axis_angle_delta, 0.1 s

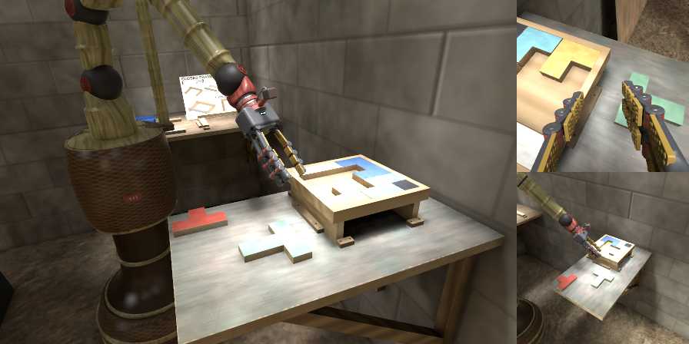R 681 339 141, 68 17 -72, 27 -96 3, 53. Camera 1201 -7 411, -82 41 -40, 47 88 -6

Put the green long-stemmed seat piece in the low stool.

position: 1.6 -3.4 -2.3; rotation: 0.08 -0.49 -0.87 17.2
